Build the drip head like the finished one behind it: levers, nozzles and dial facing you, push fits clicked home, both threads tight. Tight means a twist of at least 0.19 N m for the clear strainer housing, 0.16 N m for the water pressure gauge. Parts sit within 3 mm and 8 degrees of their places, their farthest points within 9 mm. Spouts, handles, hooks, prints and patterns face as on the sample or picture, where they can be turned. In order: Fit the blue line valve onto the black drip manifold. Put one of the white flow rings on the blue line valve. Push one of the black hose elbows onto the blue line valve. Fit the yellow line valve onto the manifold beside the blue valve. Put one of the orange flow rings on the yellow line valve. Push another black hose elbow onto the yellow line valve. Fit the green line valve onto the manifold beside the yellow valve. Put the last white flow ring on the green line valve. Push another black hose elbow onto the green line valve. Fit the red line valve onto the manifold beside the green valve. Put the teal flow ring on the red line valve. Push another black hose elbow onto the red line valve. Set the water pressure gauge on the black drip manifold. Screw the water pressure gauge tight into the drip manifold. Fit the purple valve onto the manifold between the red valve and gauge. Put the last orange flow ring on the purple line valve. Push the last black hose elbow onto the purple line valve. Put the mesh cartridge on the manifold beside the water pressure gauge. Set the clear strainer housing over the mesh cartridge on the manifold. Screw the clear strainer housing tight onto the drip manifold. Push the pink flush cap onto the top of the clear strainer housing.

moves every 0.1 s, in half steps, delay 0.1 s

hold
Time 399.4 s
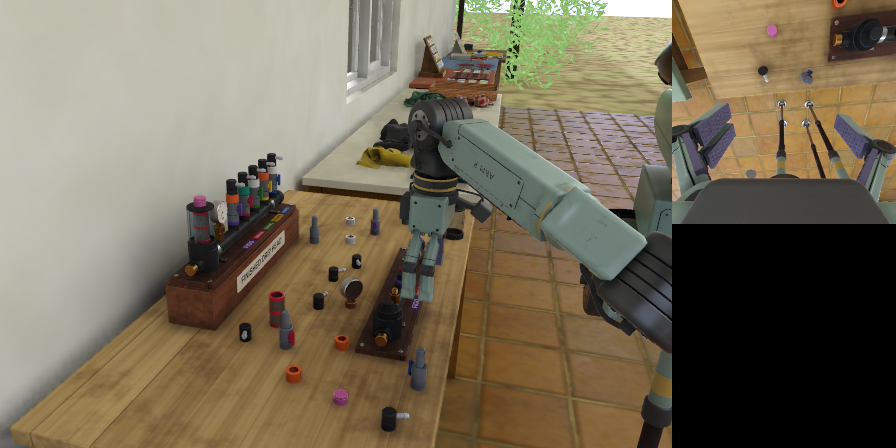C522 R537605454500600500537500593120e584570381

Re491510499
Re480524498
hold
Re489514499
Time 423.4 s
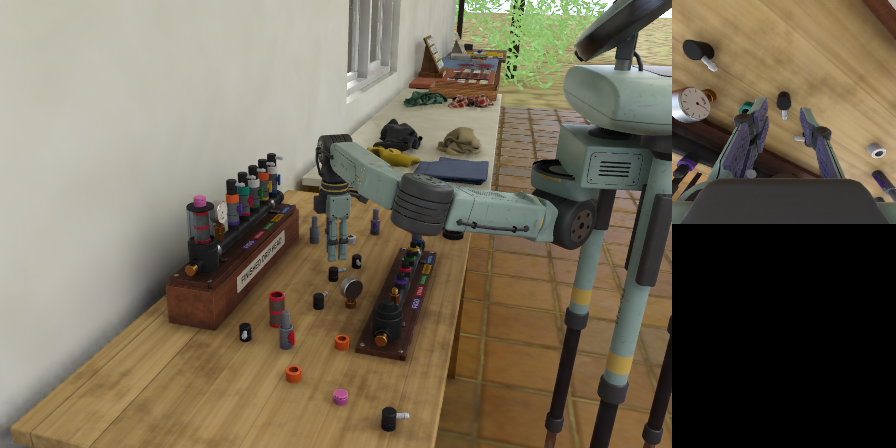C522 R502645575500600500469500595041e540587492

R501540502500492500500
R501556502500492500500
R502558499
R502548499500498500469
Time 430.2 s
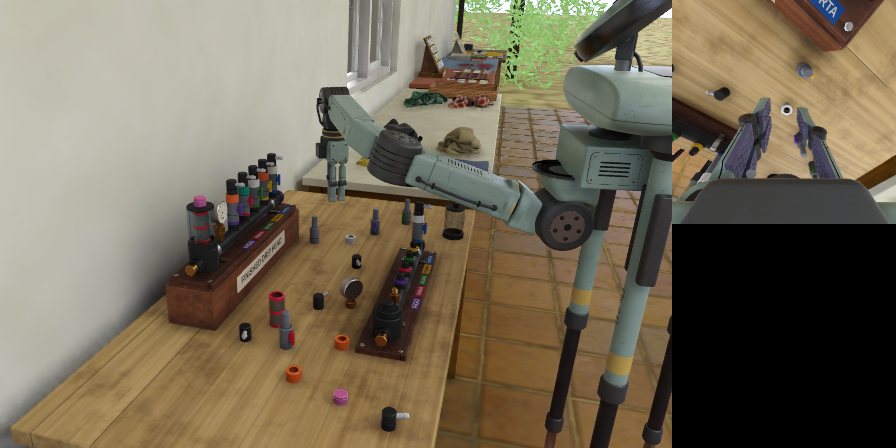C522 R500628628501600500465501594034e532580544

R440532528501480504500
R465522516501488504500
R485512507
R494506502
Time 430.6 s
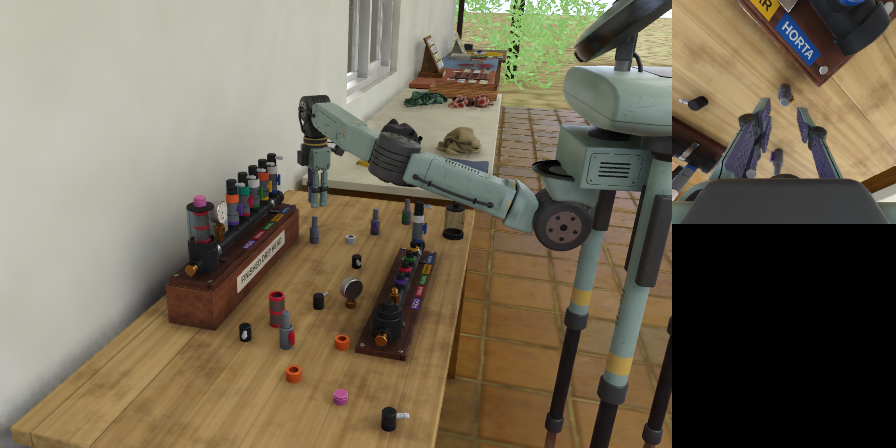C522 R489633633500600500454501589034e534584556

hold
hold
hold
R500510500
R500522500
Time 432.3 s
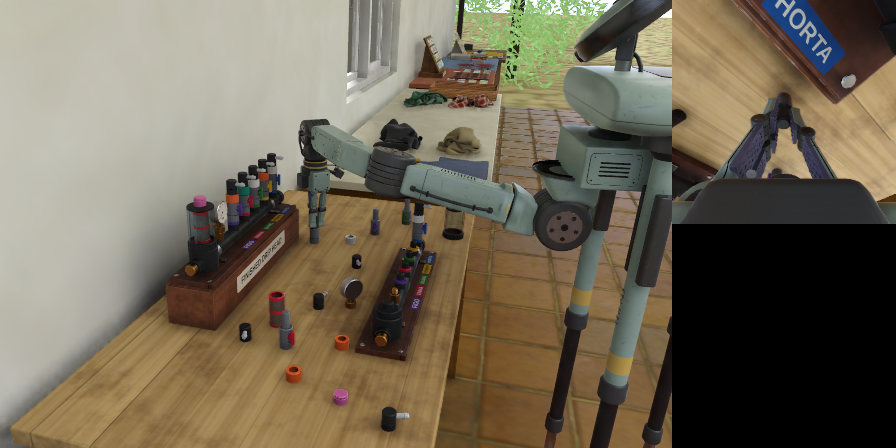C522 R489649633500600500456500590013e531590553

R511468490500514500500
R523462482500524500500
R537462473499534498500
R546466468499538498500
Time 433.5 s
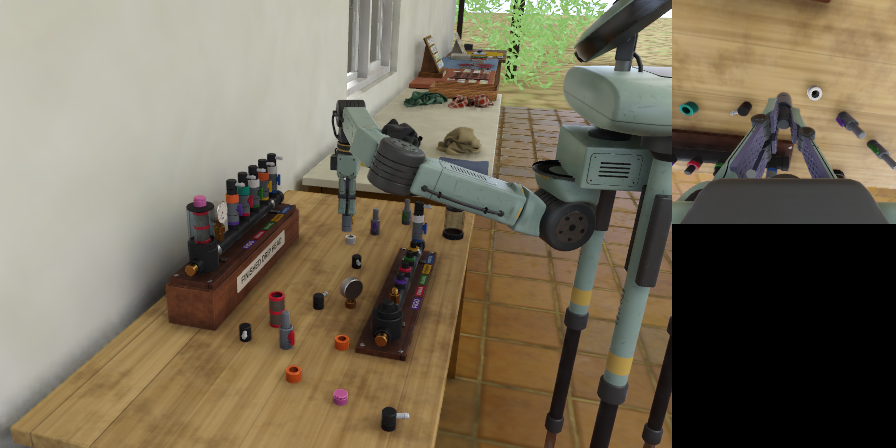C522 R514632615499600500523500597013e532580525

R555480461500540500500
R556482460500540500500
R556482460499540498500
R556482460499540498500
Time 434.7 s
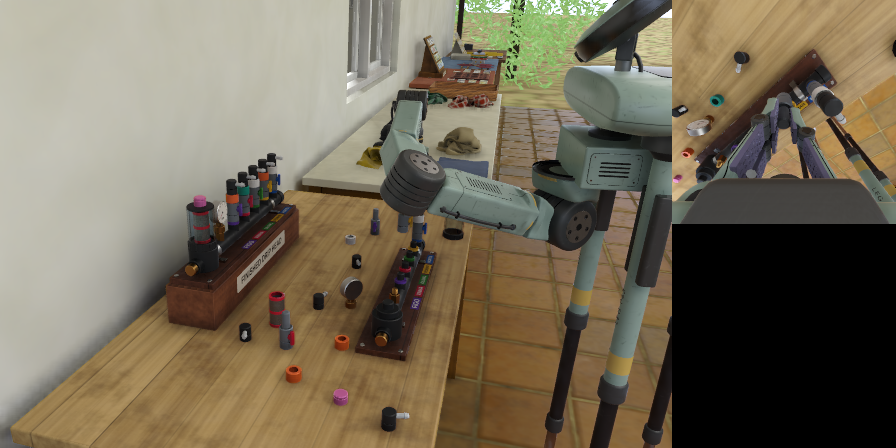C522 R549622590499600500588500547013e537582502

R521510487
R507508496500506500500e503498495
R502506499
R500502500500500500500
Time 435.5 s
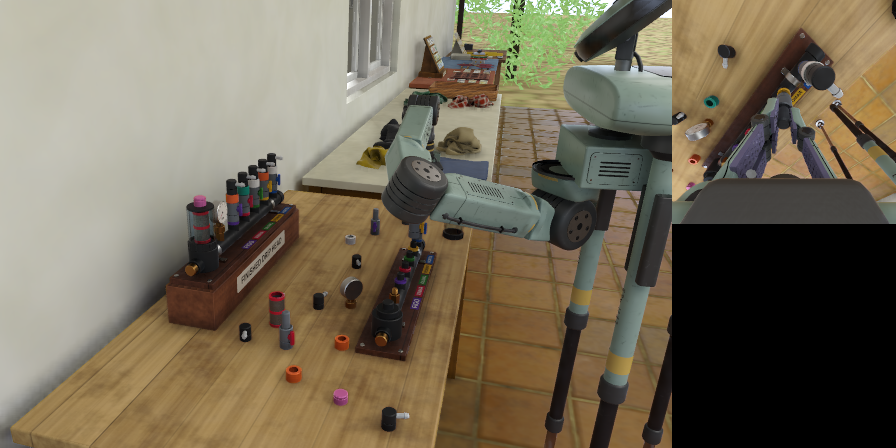C522 R552624587500600500592500539013e537583500

R500524500500496500500
R500526500
R500526500500498500500
R500528500
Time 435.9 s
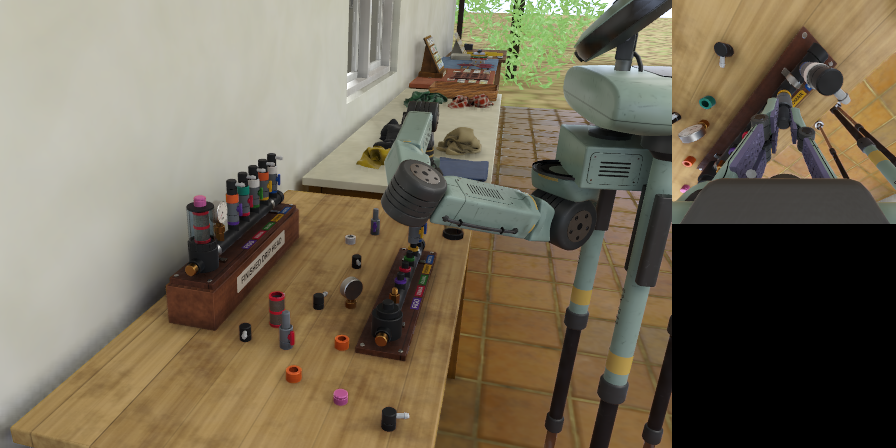C522 R552629587500600500591500541013e537585500

R500532500
R500536500
R498536501
R498532501
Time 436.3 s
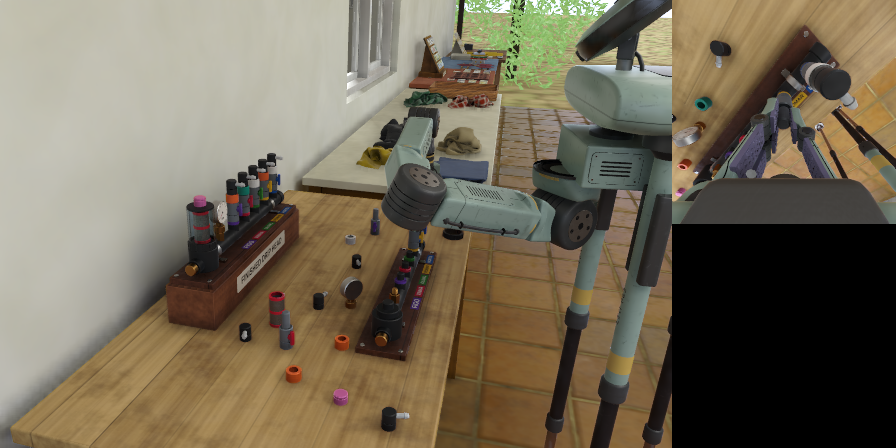C522 R552631587499600501591500542013e536586500

R498516501
R498500501
R498496501
hold
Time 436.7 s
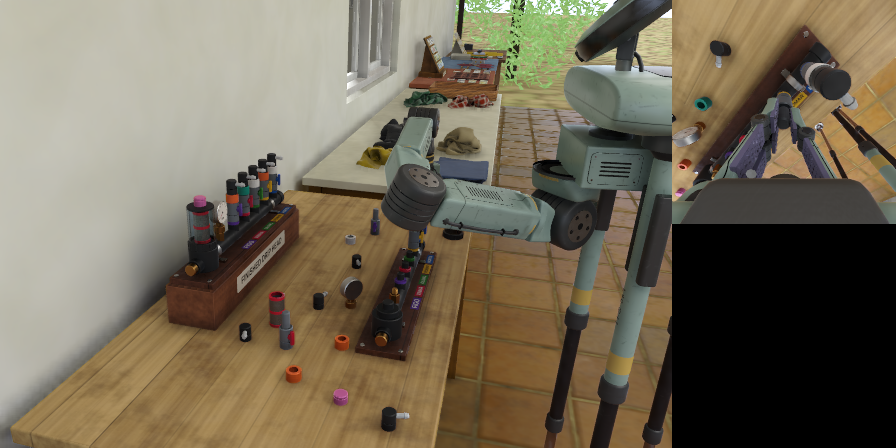C522 R552631587500600500591500542013e537586500

hold
R500500500
hold
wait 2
R500500500500500500510
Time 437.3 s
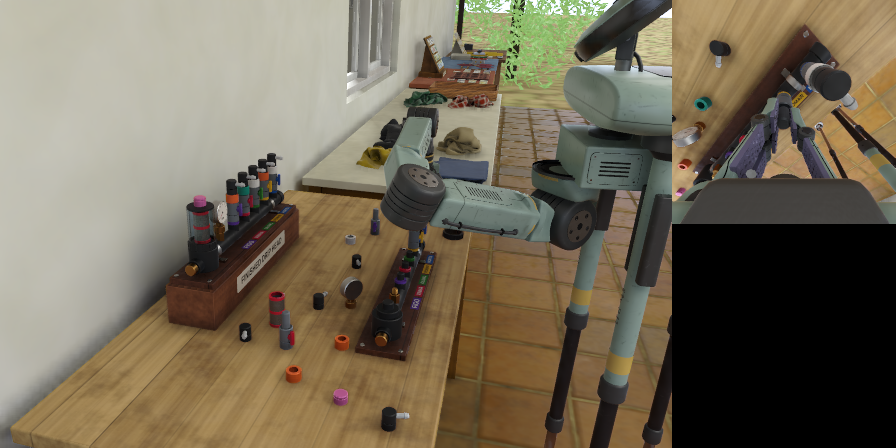C522 R552631587500600500591500542013e536586500

R500500500500500500508
hold
hold
R500500500500500500504
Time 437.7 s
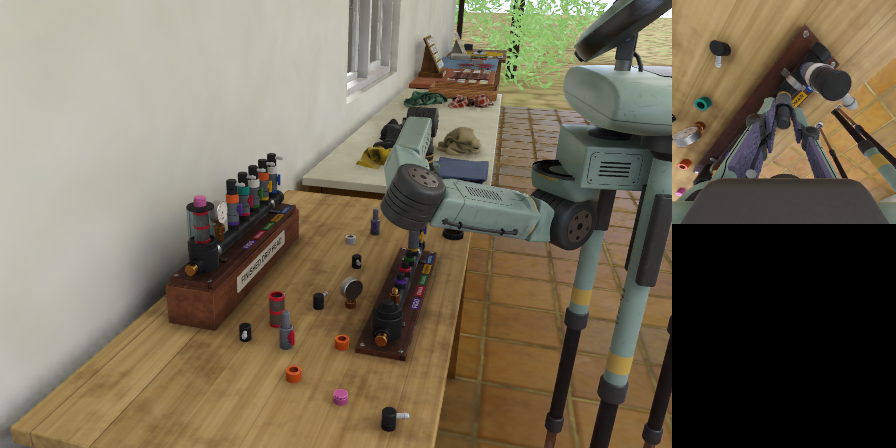C522 R552631587500600500591500542021e536586500

R500488500
R499474498
R496454493500496500500
R491442484500488500521
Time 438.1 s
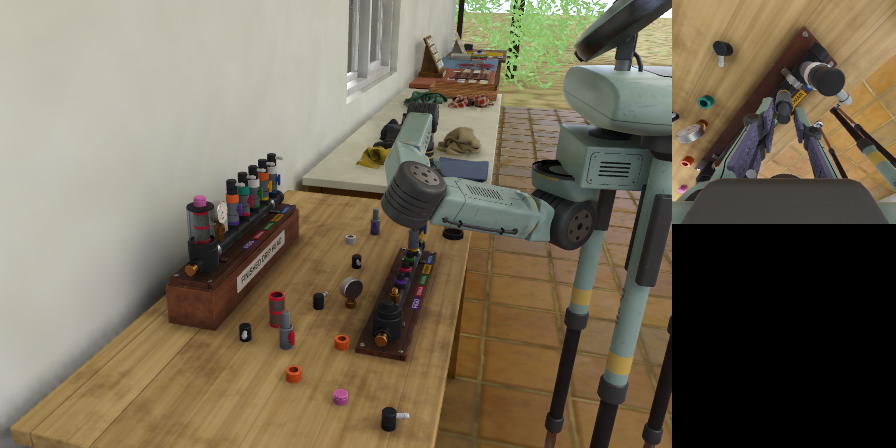C522 R552626587500600500591500543025e537584500

R478450459500480500500
R465470432500474500500e542484429
R454494410500470500500e564480405
R449508403500468500500e568494404
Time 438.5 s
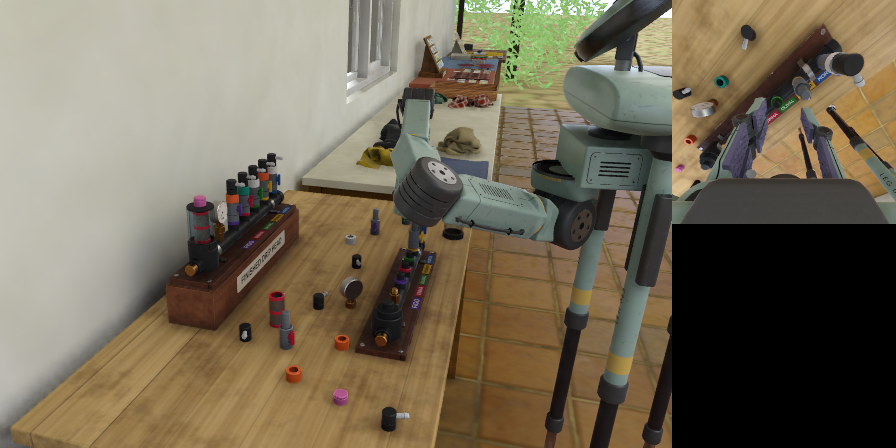C522 R547619577500600501583500555046e542581492

R449520401498468501500e561518410
R449528403498468501500e557528422
R452532404498468501500e569504429
R450532407500468500500e574496436
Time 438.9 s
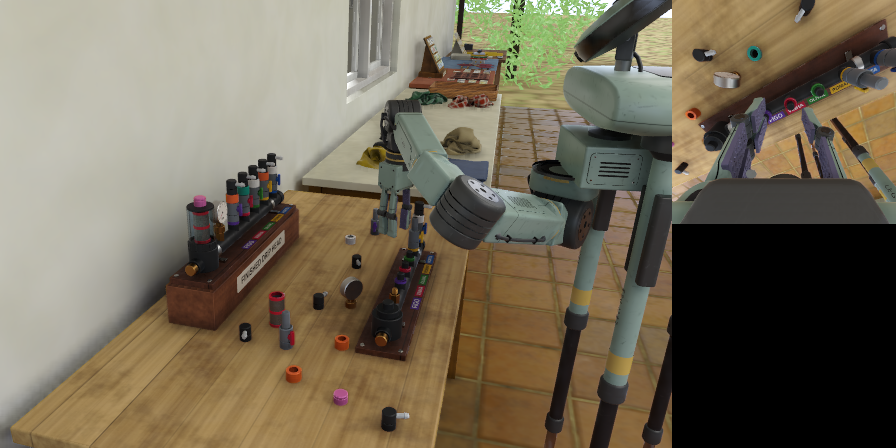C522 R536623557500600500568500573046e555583473

R450532405498468501500e566506445
R450534405498468501500e554522453
R450532407498468501500e546524462
R452532406500468500500e546522466
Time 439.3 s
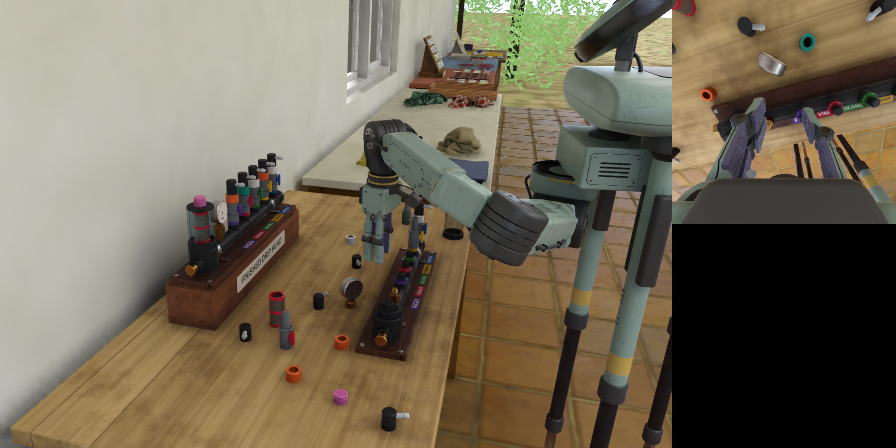C522 R524631534500600500547500588046e571587459

R452532404500468500500e539524472
R450532405499470503500e536522476
R450536407499468503500
R452536411498470501500
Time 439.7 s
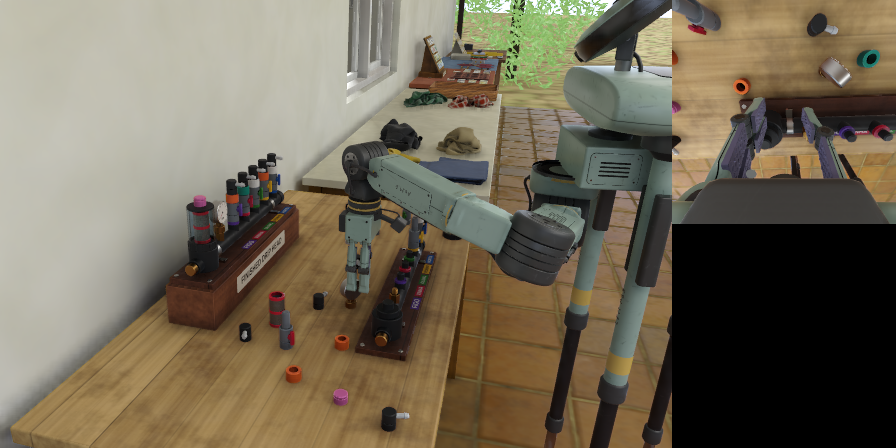C522 R514638514500600501526500597046e579591453

R458536423498474501500
R467532437498478501500
R479524463499486503500
R491514484
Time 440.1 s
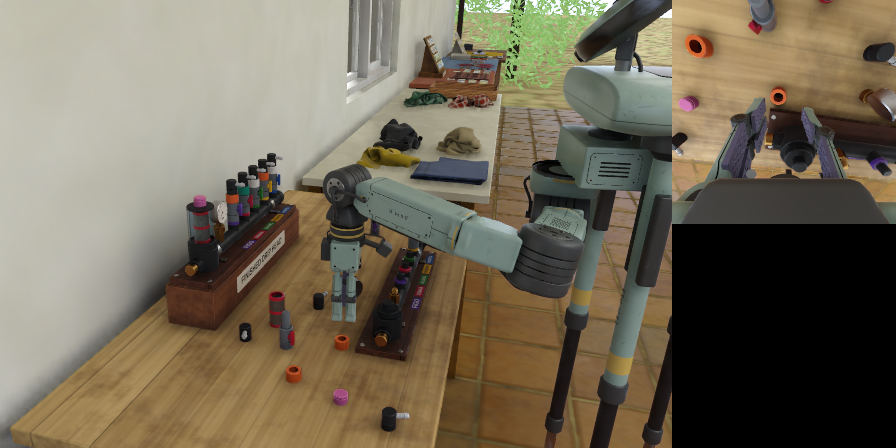C522 R507645501500600500510500599046e581595451

R497506497
R500502500500500500500
hold
hold
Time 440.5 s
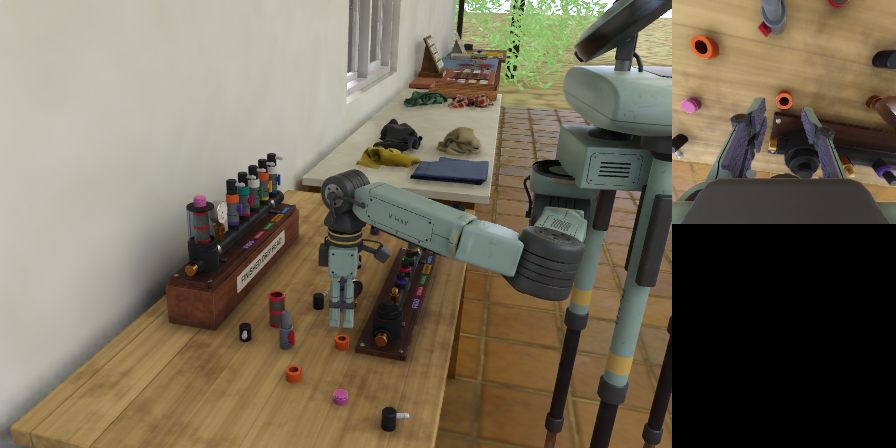C522 R506646501500600500510500600046e582595451

R501508502
R501520502
R499540503
R500556500
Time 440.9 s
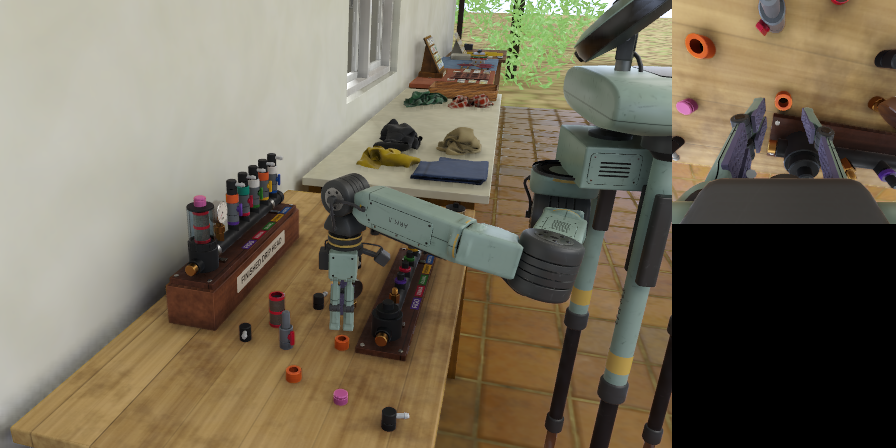C522 R506650501500600500510500600046e581598451

R500556500
R500548500500500500472
R500530500
R500516500
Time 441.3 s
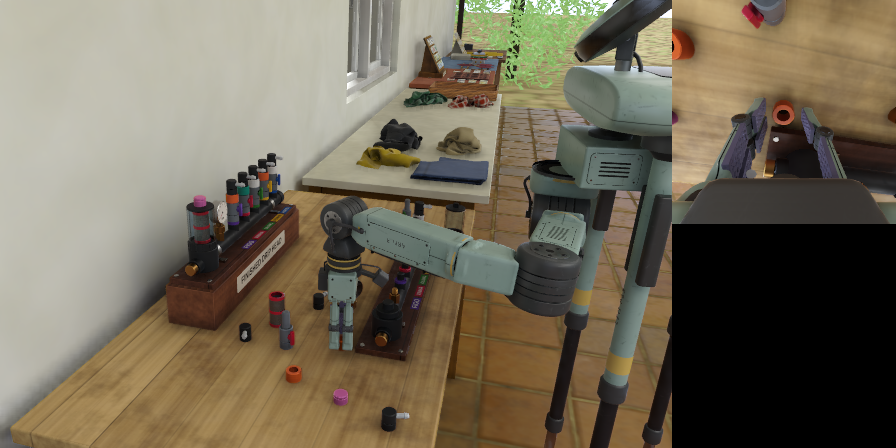C522 R506659501500600500510500600042e581602451

hold
hold
R500500500
hold
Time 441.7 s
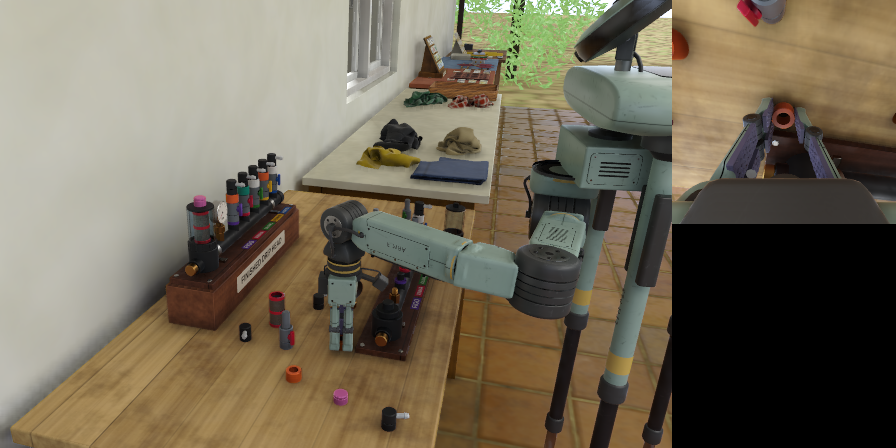C522 R506660501500600500510500600026e581603450

R500498500
R500488500500498500500
R501470502500494500490
R505444509500484500500
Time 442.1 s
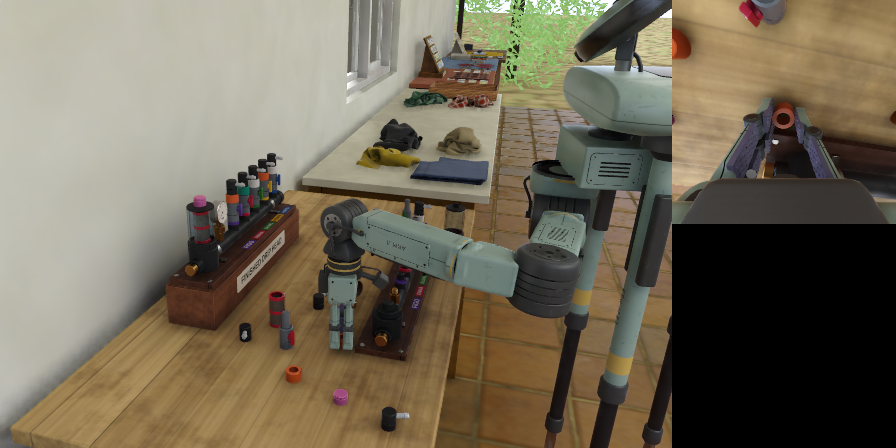C522 R506659501500600500509500600026e581602451

R511422520500474500500
R521412539500468500500
R530416560500464500500
R540430577499462498500
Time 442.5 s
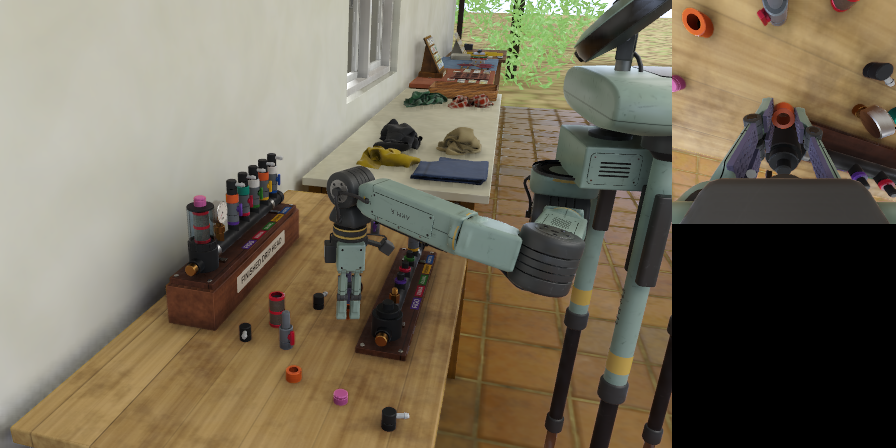C522 R510643507499600500490500599026e581594452

R543442587499462498500
R547456592501464497500
R551462597502462499500
R551470597502462499500
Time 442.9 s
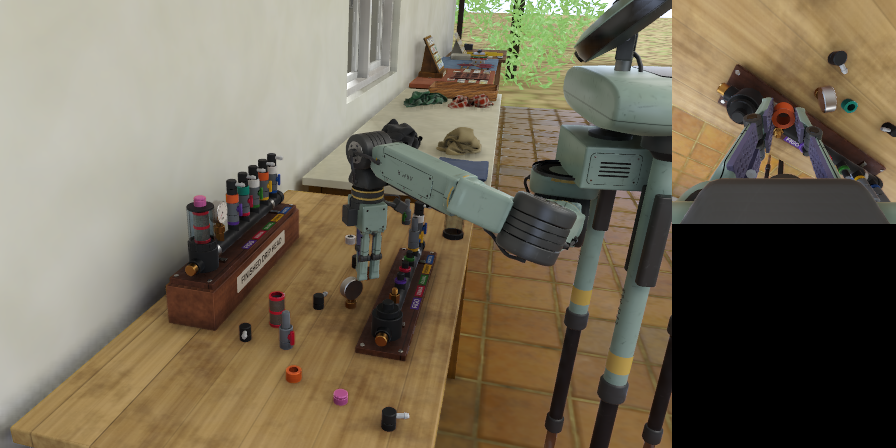C522 R519631525500600499463501593026e577583456

R551472599502462499500
R550474601502462499500e459464543
R550474601502462499500e450474548
R552476601499462498500e439486552
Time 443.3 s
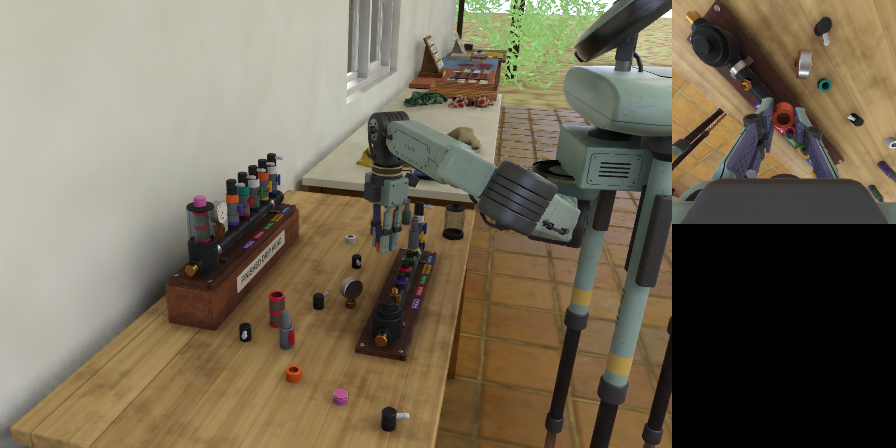C522 R530625545499600499439500580026e571574464

R552474601500462500500e435488559
R552476601502462499500e433494566
R551476599502462499500e432496575
R549480598502462499500e436496582
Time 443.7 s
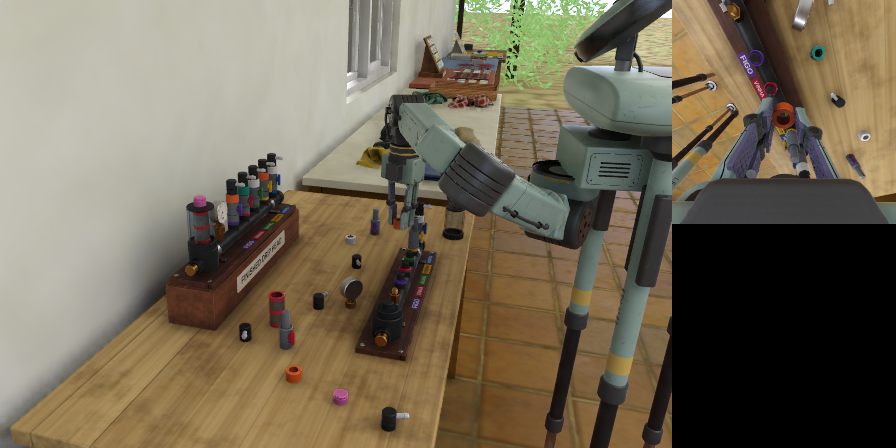C522 R542620569500600499418500558026e555570480

R548486596502464499500e438498588
R543496585502468499500e446504581
R531506563502474499500e456516565
R518512536502484499500e473518538
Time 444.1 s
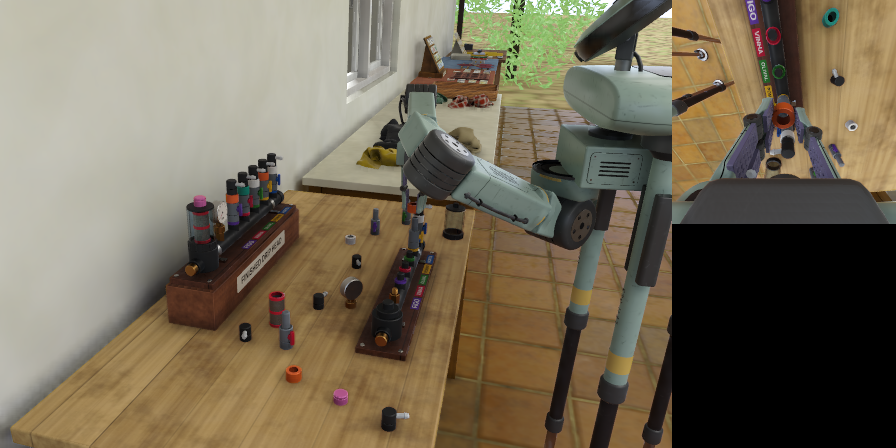C522 R551618586500600499407500538026e544571497

R507510515e488512514
R503506501e497506503
R500502500500500500500
hold
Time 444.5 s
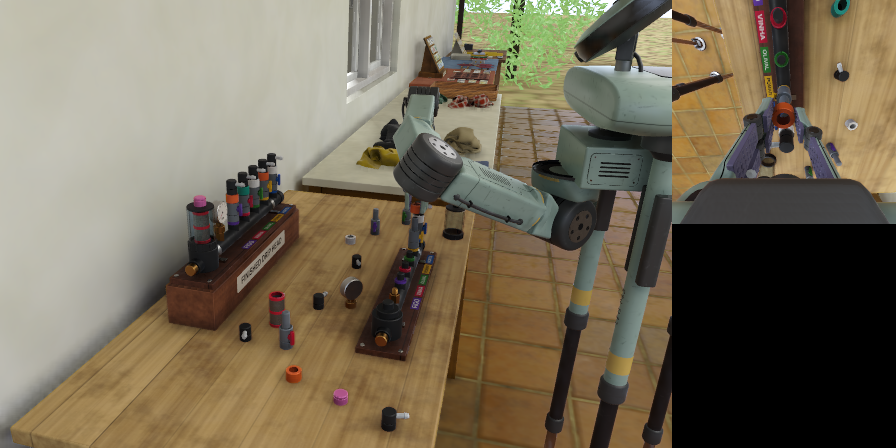C522 R552620588500600500406500535026e542572499

hold
R500508500
R500518500
R500524500
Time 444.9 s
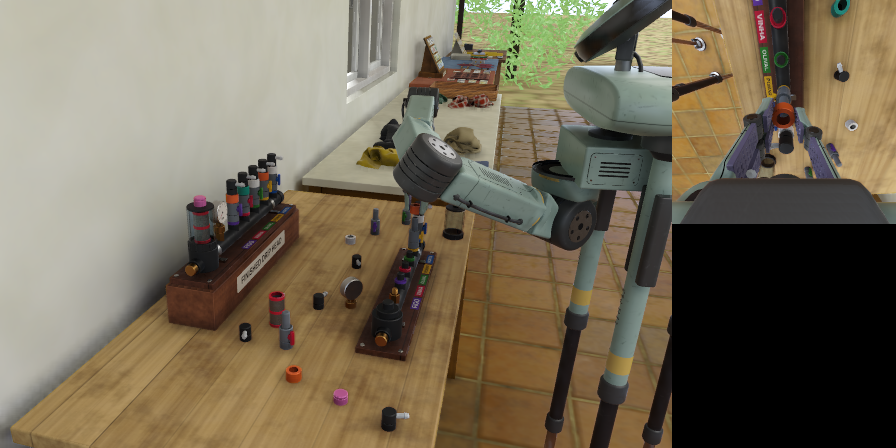C522 R552621588500600500406500535026e542572499

R499526498
R501534497
R502542499
R500536500
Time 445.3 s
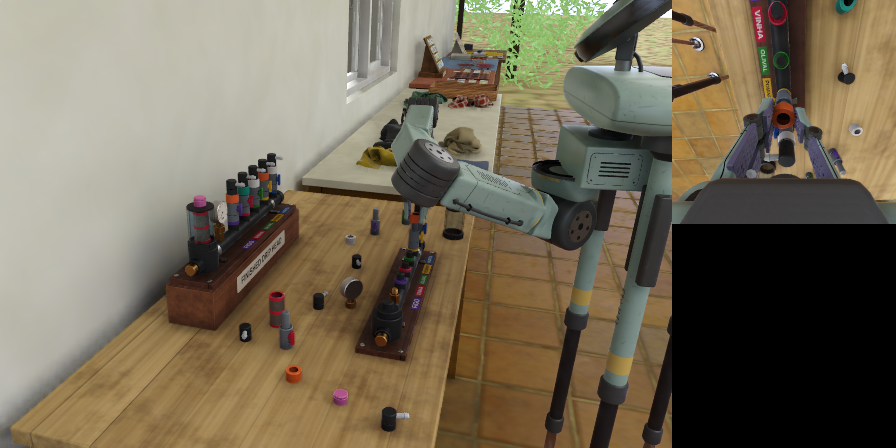C522 R552628587500600500406500535026e541576498

R500522500500500500511
R500510500
hold
hold
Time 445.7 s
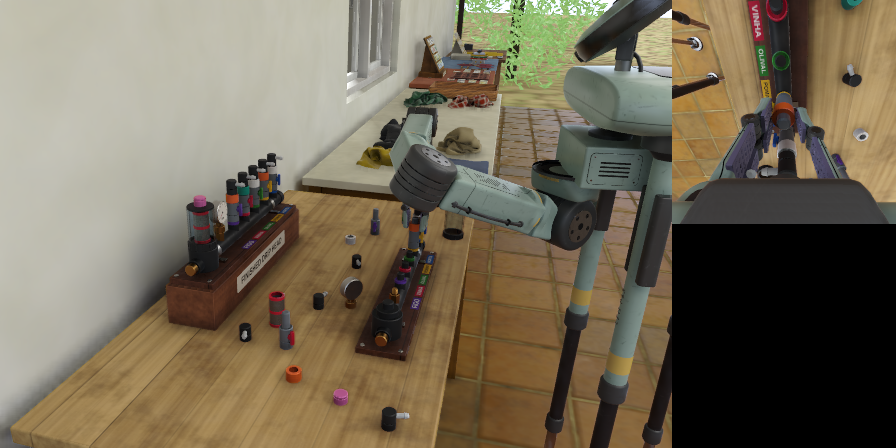C522 R552631587500600500406500535033e540577498

hold
hold
R500488500
R498476501
R494456502500494500500
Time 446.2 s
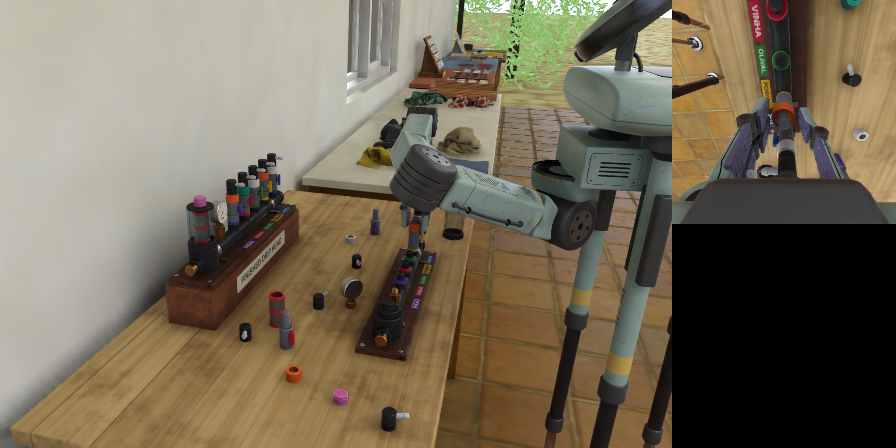C522 R552630587500600500406500535037e541576498

R484446503500488500505
R460452507500480500500
R432474510500476500500
R410496515500470500500
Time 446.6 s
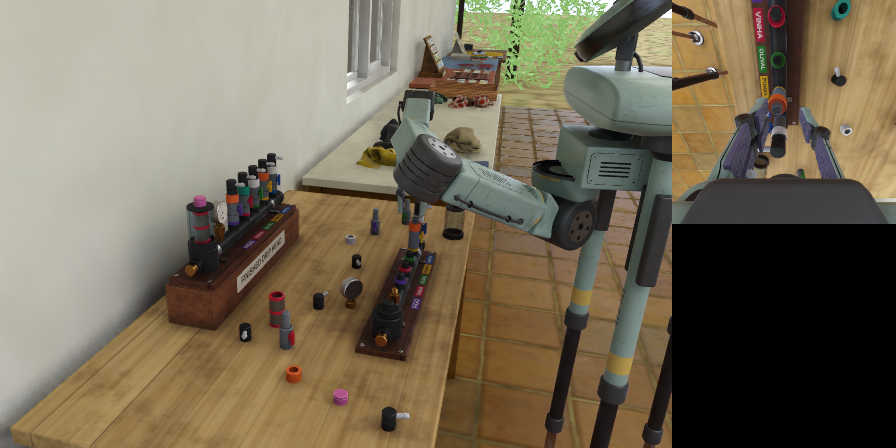C522 R546620589500600500403500525042e542572499

R402516515500468500500
R404536517498468501500
R410556515499466503500
R430576512501466502500
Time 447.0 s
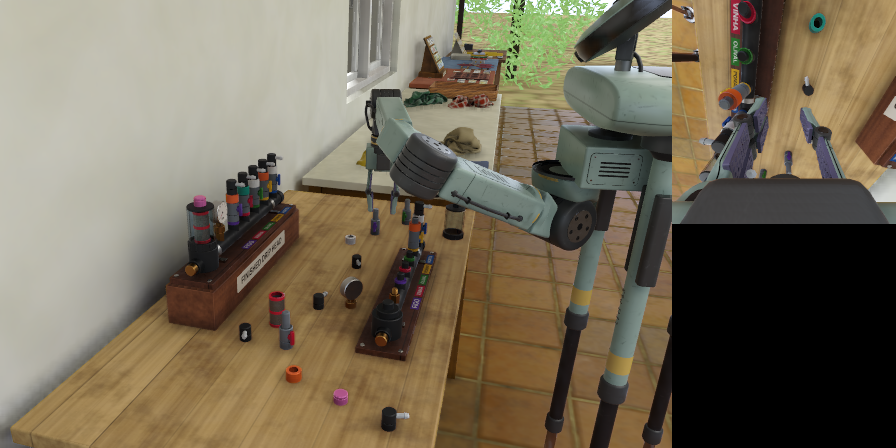C522 R529623591501600499400501506042e540573503

R450588508501466502500
R472582503501472502500
R486568502501478502500
R496542501501488502500
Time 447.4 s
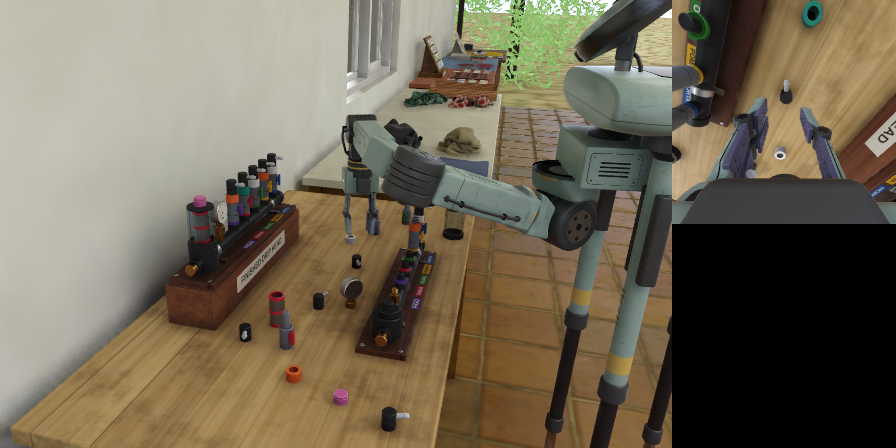C522 R517641593501600499402501481042e536580505

R500522500
hold
R500502500
hold
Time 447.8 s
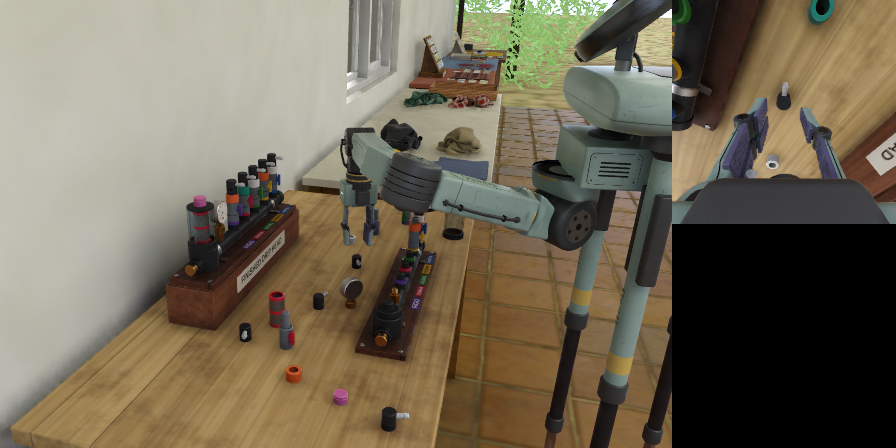C522 R517645593500600499403500477042e536581505

hold
R500510500500502500500
R502522499500506500500
R503542501500512500500
R500554500500512500500
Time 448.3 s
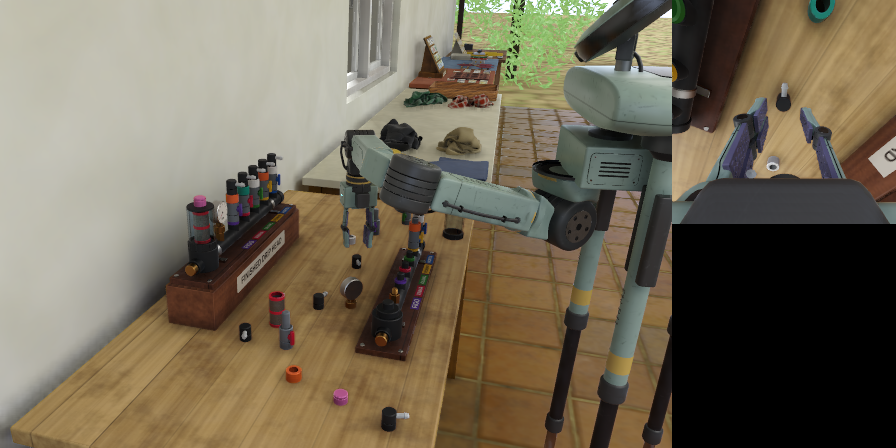C522 R517647593500600500402500479042e536582505

R500556500500508500500
R500548500500504500469
R500532500
R500516500
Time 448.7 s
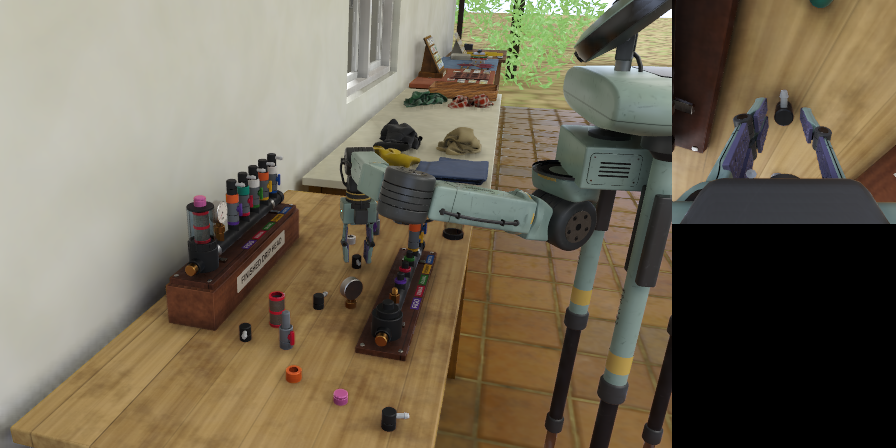C522 R517658593500600499401500485042e534588505

R500506500
hold
R500500500
hold
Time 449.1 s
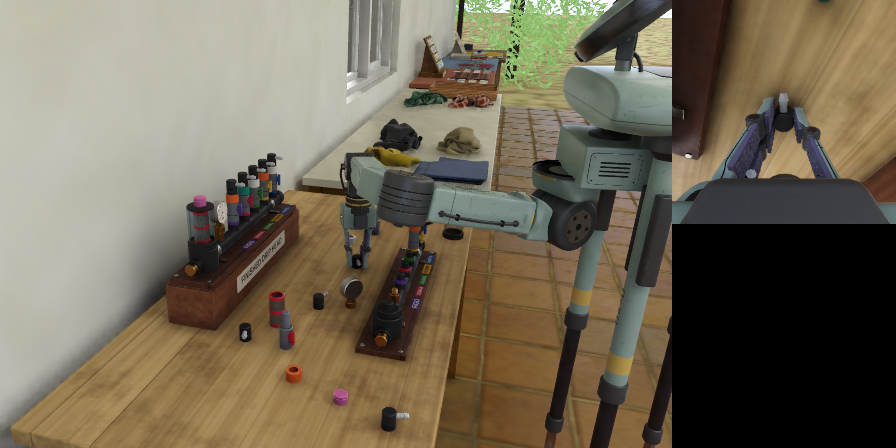C522 R517660594500600499401500486022e534589506

hold
hold
R500490500500498500500
R500478500500496500500
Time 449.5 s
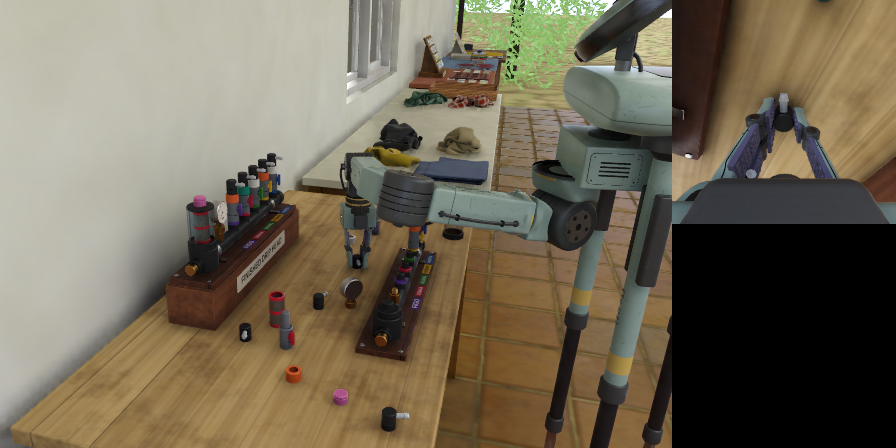C522 R517660593500600499401500486022e534588505

R500464500500488500500
R502452499500478500500
R504440499500468500500
R506432500500464500500
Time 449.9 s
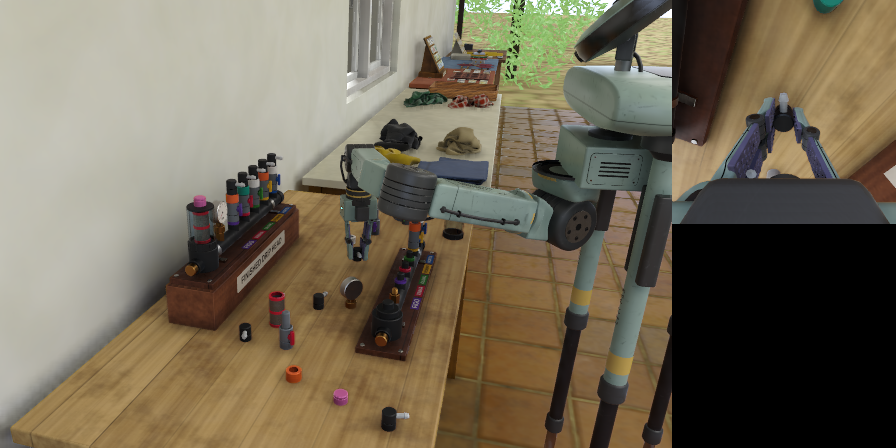C522 R518652593500600500403500474022e535583505

R508430499500462500500
R512430498500462500500e510478497
R518432496500462500500e504494494
R524434496499462498500e507486496
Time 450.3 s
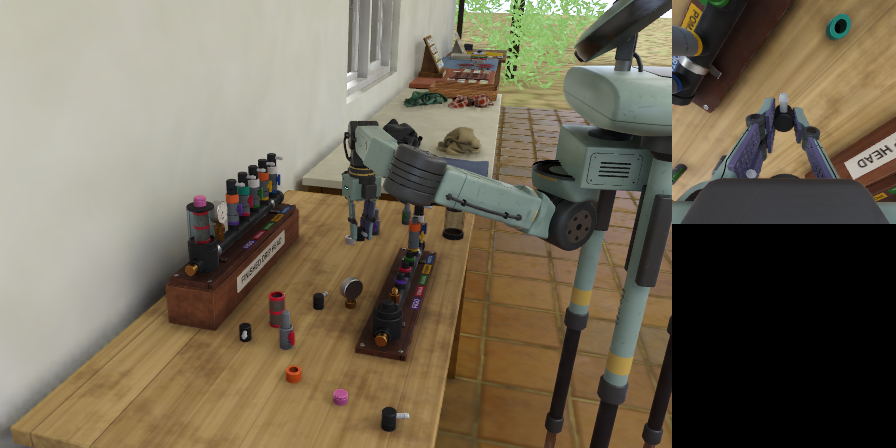C522 R519639593500600500412500452022e537578505

R532436494499462498500
R540444493500464500500e513476494
R550452492500462500500e508492491
R558466490499464498500e511488488
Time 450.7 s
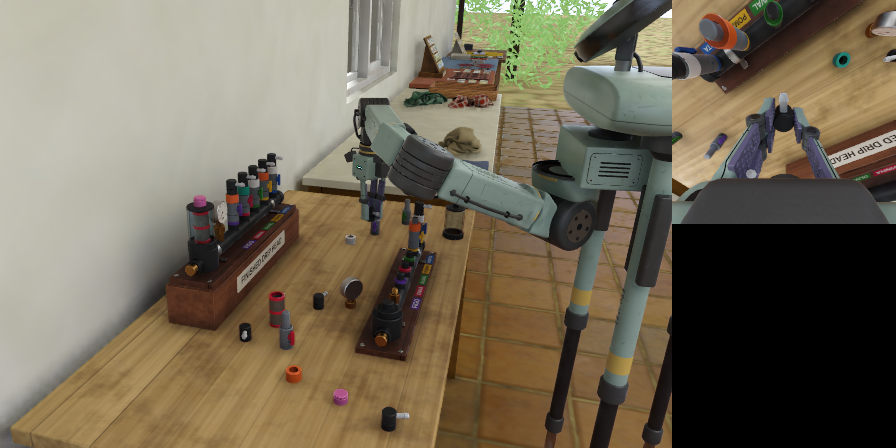C522 R527624592500600501431500428022e540573502

R564476490499462498500e513486487
R568482490499462498500e505500490
R568490488499462498500e505500490
R566494489499464498500e511488488
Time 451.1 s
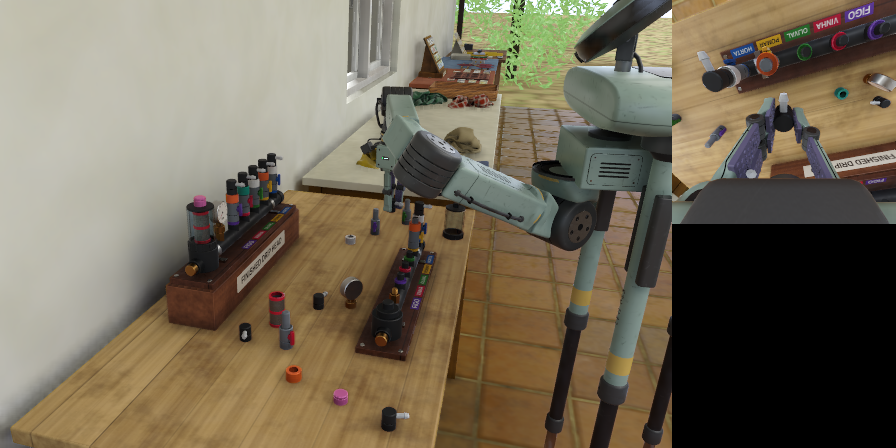C522 R540620590500600500453500412022e542572499

R558496491500470500500e506494492
R546500491500476500500e496512499
R526504496499486498500e492516501
R512506498e494510502
